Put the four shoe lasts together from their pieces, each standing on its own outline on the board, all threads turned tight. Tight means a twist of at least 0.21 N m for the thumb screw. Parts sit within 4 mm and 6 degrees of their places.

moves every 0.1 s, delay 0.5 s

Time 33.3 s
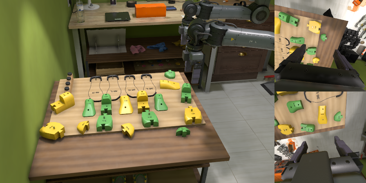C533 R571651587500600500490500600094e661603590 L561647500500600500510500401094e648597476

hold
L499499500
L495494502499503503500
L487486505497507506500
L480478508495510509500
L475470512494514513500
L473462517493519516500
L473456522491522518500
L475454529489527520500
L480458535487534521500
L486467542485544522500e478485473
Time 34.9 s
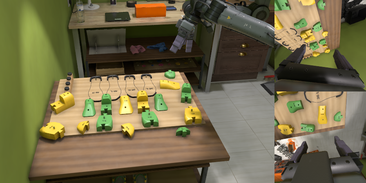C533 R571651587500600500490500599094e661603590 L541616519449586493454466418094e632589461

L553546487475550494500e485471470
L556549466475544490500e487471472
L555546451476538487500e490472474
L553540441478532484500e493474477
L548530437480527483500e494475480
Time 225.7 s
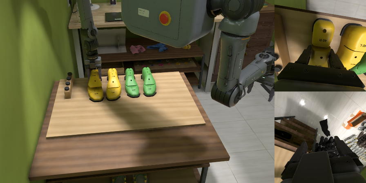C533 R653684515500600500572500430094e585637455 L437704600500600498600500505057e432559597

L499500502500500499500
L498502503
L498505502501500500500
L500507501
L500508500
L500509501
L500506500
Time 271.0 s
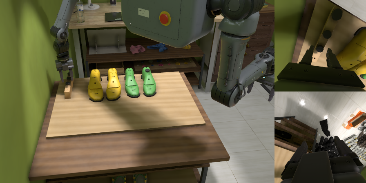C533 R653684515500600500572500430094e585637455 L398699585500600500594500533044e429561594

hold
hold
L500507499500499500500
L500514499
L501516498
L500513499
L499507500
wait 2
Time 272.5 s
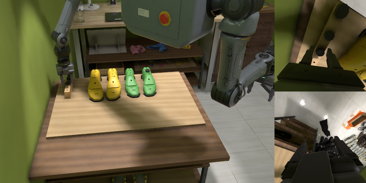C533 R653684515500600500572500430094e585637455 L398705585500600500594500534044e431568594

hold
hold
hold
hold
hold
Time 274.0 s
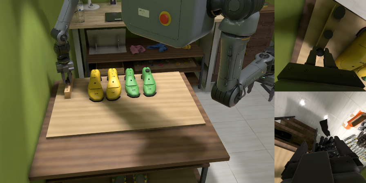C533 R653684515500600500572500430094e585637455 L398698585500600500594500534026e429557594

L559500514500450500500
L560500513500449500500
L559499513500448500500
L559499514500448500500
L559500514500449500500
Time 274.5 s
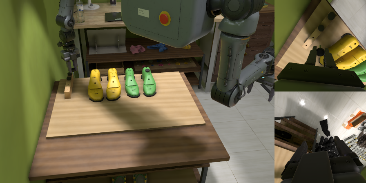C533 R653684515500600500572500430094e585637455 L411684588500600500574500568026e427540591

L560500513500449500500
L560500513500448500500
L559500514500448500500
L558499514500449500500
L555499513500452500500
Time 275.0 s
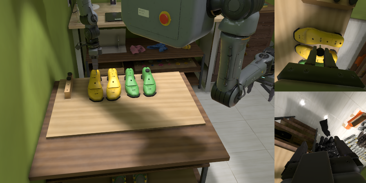C533 R653684515500600500572500430094e585637455 L444683595500600500485500599026e427540590

L544500510500460500500
L532501507500471499500
L517507504500484500500
L506512501500493500500
L501509499
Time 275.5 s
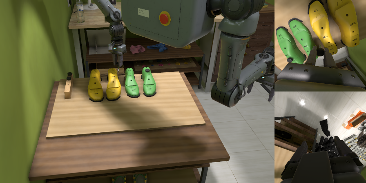C533 R653684515500600500572500430094e585637455 L477683602500600500410500544026e431553597

hold
hold
L500500500
hold
hold
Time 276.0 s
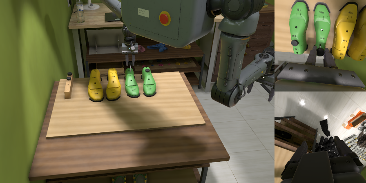C533 R653684515500600500572500430094e585637455 L492686605500600500400500498026e439564602

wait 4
L500502501
L500503501
L500505500
L500506500
L500504500
hold
hold
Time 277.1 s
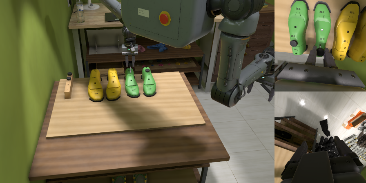C533 R653684515500600500572500430094e585637455 L492687605500600500400500498026e439564602

L499508500
L499515500
L500517499e508509504
L500516500
L500513501
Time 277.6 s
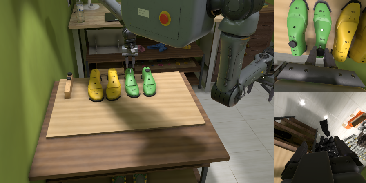C533 R653684515500600500572500430094e585637455 L492689605500600500400500498026e439565603

L499509499
L499504500
L500501500
hold
hold
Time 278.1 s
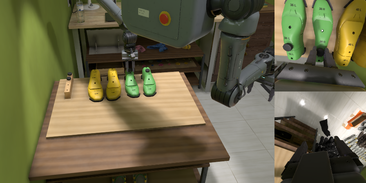C533 R653684515500600500572500430094e585637455 L492697605500600500400500498026e443570604

L500501500500523500500
L500501500500547500500
L500501500500556500500
L500501500500557500500
L500501500500557500500
L500501500500557500500
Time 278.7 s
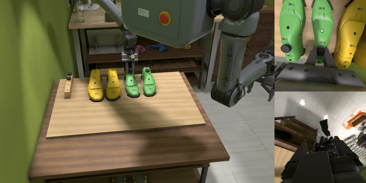C533 R653684515500600500572500430094e585637455 L491698605500600500401500512026e443570604

L501501500500557500500e503498503
L501501499500557500500
L501501499500558500500
L500501499500557500500
L500501499500557500500
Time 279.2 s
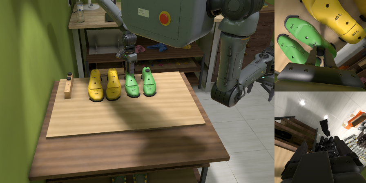C533 R653684515500600500572500430094e585637455 L491698605500600500463500593026e443570604

L500501499500557500500
L500501498500556500500
L500501498500556500500
L500501499500557500500e504498503
L500501499499557500500
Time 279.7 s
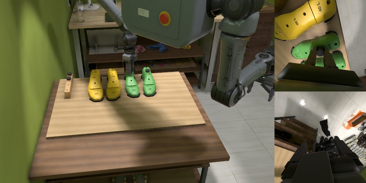C533 R653684515500600500572500430094e585637455 L491698606500600500565500576026e444570605

L499501499499557500500
L499501499500556500500
L499501499500556500500
L499501499500556500500
L499501499500557500500
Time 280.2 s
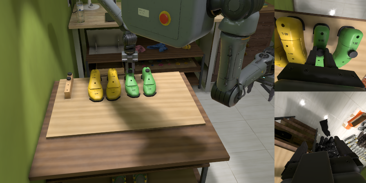C533 R653684515500600500572500430094e585637455 L492698606500600500599500490026e445569605

L499501499500557500500
L499501500500556500500
L499501500500556500500
L499501500500556500500e504498503
L499501500500553500500
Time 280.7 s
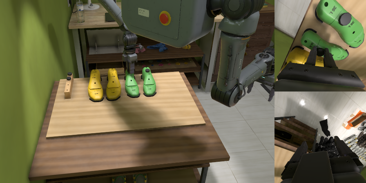C533 R653684515500600500572500430094e585637455 L492698606500600500539500408026e445569606

L499501501500533500500
hold
hold
hold
L499501501500500501510
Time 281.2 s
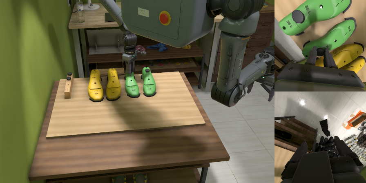C533 R653684515500600500572500430094e585637455 L492698605500600500438500422026e446568607

L499501501500500501509
hold
hold
hold
hold
L500499500500487500500
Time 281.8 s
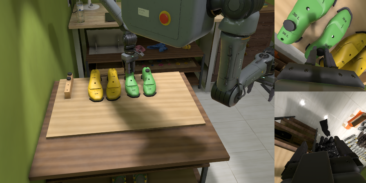C533 R653684515500600500572500430094e585637455 L492698605500600500424500436026e446568607

L500499500500465500500
L500500500500450500500
L500500500501446500500
L500499500501446500500
L500499500500446500500
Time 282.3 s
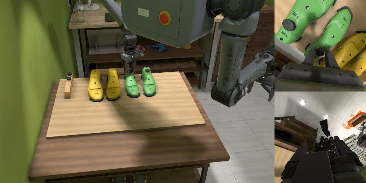C533 R653684515500600500572500430094e585637455 L491698605499600500424499435035e447568607

L500500501500445500500
L500500500500445500500
L499500499500446500500e500500500
L500500500500446500500
L501500501500445500500
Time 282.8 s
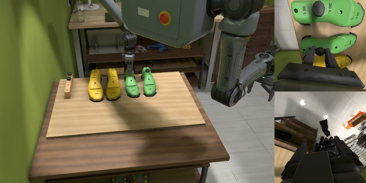C533 R653684515500600500572500430094e585637455 L491698605500600500500500400035e445569606

L500500500500445500500
L500500500500446500500
L500500499500446500500
L500500500500445500500
L500500500500445500500e501499501
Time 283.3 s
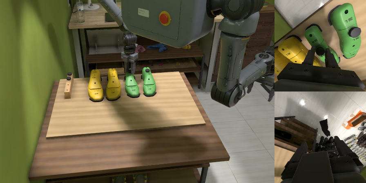C533 R653684515500600500572500430094e585637455 L491698605500600500591500458035e445569606

L500500500500446500500
L501500500500446500500
L499500499500445500500
L500500500500445500500
L500500501500446500500
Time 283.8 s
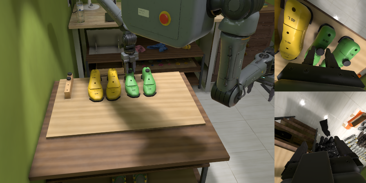C533 R653684515500600500572500430094e585637455 L492698605500600500587500549035e444570605

L500500500500446500500
L500500500499446500500
L500500500499445500500
L500500500500445500500
L500500500500446500500
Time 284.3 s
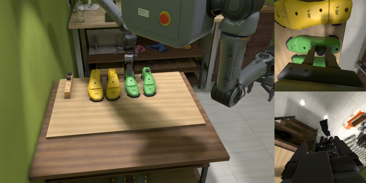C533 R653684515500600500572500430094e585637455 L491698605500600500502500600035e443570605

L500500500500446500500e502500501
L500500500500445500500
L501500501500458500500
L499501499500480500500
L500500500500495500500
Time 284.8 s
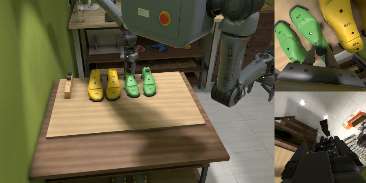C533 R653684515500600500572500430094e585637455 L491698605500600500415500552035e443570604

hold
hold
L500500500500500500465
hold
hold
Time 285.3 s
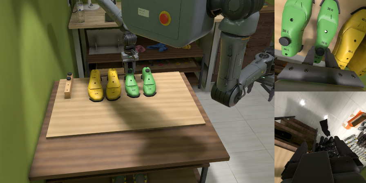C533 R653684515500600500572500430094e585637455 L491698605500600500403500475035e443571604

hold
hold
hold
L500500500500513500500
L500500500500535500500
L500500500500549500500
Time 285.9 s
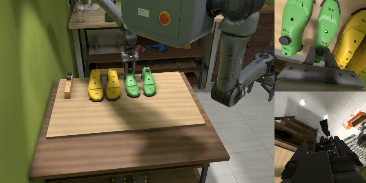C533 R653684515500600500572500430094e585637455 L491698605500600500403500475027e443571604

L500500500500554500500
L500500500500555500500
L500500500500554500500
L500500500500554500500
L501500500500555500500e503497503
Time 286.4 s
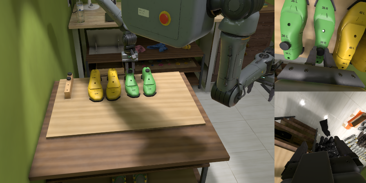C533 R653684515500600500572500430094e585637455 L491698605500600500400500500026e443570604

L501500500500555500500
L501500500500555500500
L500500500500554500500
L500500499500554500500
L500500499500555500500
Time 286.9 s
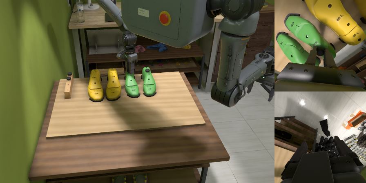C533 R653684515500600500572500430094e585637455 L491698605500600500448500586026e443570604

L500500500500555500500
L500500499500555500500
L500500499500555500500
L500500499500554500500
L500500499500554500500e503497503
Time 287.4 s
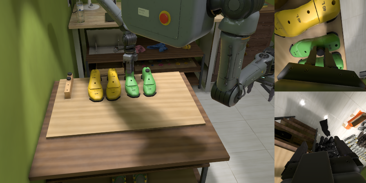C533 R653684515500600500572500430094e585636455 L491698605500600500557500582026e444570605

L499500499499555500500
L500500499499555500500
L499500499500555500500
L500500499500554500500
L500500500500554500500
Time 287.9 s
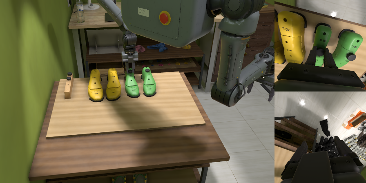C533 R653684515500600500572500430094e585636455 L492698605500600500600500503026e444570605

L500500500500555500500
L499500500500555500500
L499500500500555500500
L499500500500554500500e504498503
L500500500500554500500
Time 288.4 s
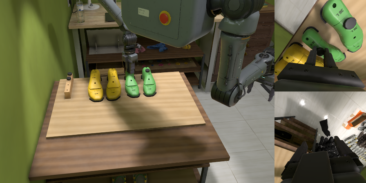C533 R653684515500600500572500430094e585636455 L492698605500600500544500410026e445569606

L500500500500542500500
L500500500500520500500
L500500500500505500500
L500500500500501500500
hold
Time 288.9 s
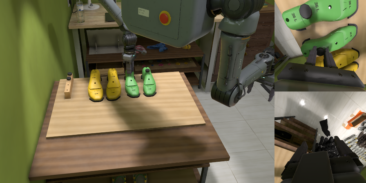C533 R653684515500600500572500430094e585637455 L491698605500600500445500417026e446568607

hold
L500500500500500500510
L500500500500500500509
hold
hold
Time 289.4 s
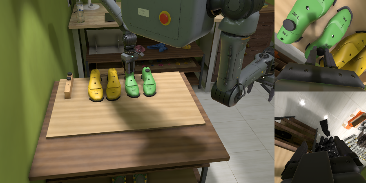C533 R653684515500600500572500430094e585637455 L491698605500600500424500436026e446568607

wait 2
L500500500500487500500
L500500500500465500500
L500500500500451500500
L499500500500446500500
L500500500500445500500
L500500500500445500500
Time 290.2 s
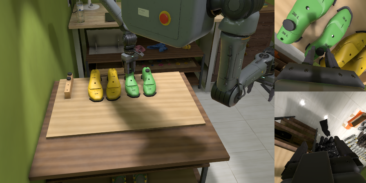C533 R653684515500600500572500430094e585637455 L491698605500600500424500436035e446568607

L500500500500446500500
L500500500500446500500
L500500500500445500500
L500500500500445500500e501499501
L500500500500446500500
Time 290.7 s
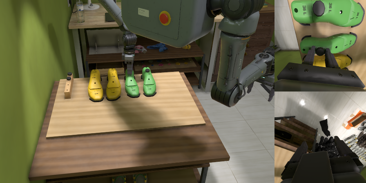C533 R653684515500600500572500430094e585637455 L491698605500600500500500400035e445569606

L501500501500446500500
L499500499500446500500
L500500500500445500500
L500500500500445500500
L501500500500446500500
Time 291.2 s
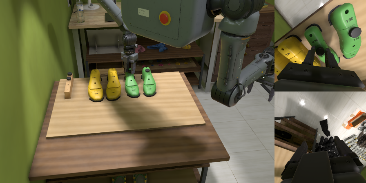C533 R653684515500600500572500430094e585637455 L491698605500600500586500450035e445569606

L500500500500446500500
L500500500500445500500
L500500500500445500500
L500500500499446500500e501499501
L500500500499446500500
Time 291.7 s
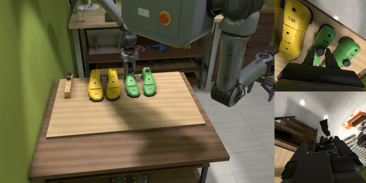C533 R653684515500600500572500430094e585637455 L491698605500600500587500549035e444569605

L500500501500445500500
L499500499500446500500
L500500500500446500500
L500500500500445500500
L500500500500445500500
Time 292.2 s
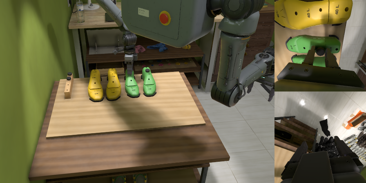C533 R653684515500600500572500430094e585636455 L491698605500600500502500600035e444570605

L500500500500446500500
L500500500500446500500
L501500500500458500500e502499502
L500500500499480500500
L501500501500495500500
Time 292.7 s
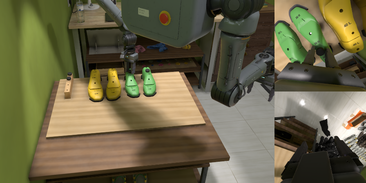C533 R653684515500600500572500430094e585636455 L491698605500600500415500552035e443570604

hold
hold
L500500500500500500465
hold
hold
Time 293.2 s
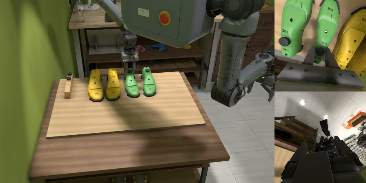C533 R653684515500600500572500430094e585637455 L492698605500600500403500476035e443570604

hold
hold
hold
L500500500500513500500
L500500500500535500500
L500500500500549500500
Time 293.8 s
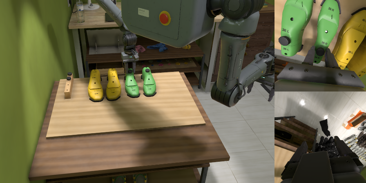C533 R653684515500600500572500430094e585637455 L491698605500600500403500475030e443571604

L500500500500554500500
L500500500500555500500
L500500500500555500500
L500500500500554500500
L500500500500554500500
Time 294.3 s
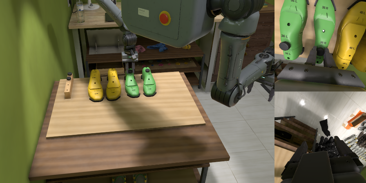C533 R653684515500600500572500430094e585637455 L491698605500600500400500500026e443571604

L500500500500555500500
L500500500500555500500
L500500500500555500500e503497503
L500500500500555500500
L500500500500554500500
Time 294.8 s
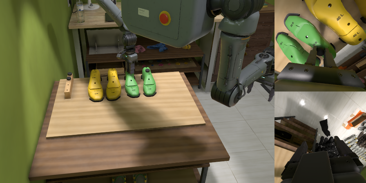C533 R653684515500600500572500430094e585637455 L491698605500600500449500586026e443570604

L500500500500554500500
L500500500500555500500
L500500500500555500500
L500500499500554500500
L500500499500554500500
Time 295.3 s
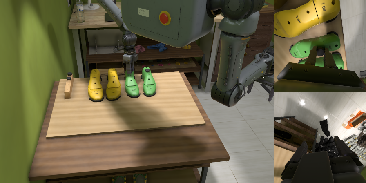C533 R653684515500600500572500430094e585636455 L491698605500600500548500588026e444570605

L500500499500555500500
L500500500500555500500
L500500500500555500500e503497503
L500500500500555500500
L500500500500554500500
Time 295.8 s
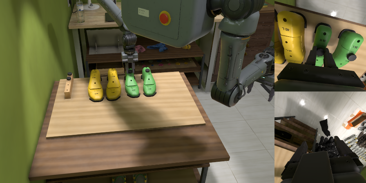C533 R653684515500600500572500430094e585636455 L491698605500600500600500493026e444569605

L500500500500554500500
L500500500500555500500
L500500500500555500500
L500500500500555500500
L500500500500554500500
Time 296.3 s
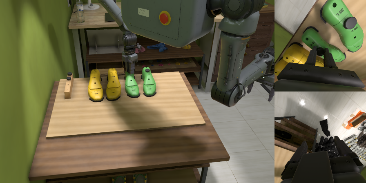C533 R653684515500600500572500430094e585636455 L491699605500600500553500415026e446569606

L500500500500542500500
L500500500500520500500
L500500500500505500500
hold
hold
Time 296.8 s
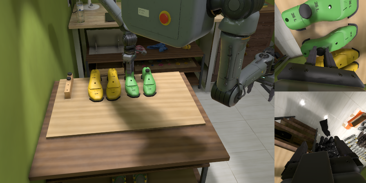C533 R653684515500600500572500430094e585636455 L491699605500600500453500412026e446569606

L500500500500500500510
L500500500500500500509
hold
hold
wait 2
L500500500500487500500e502498502
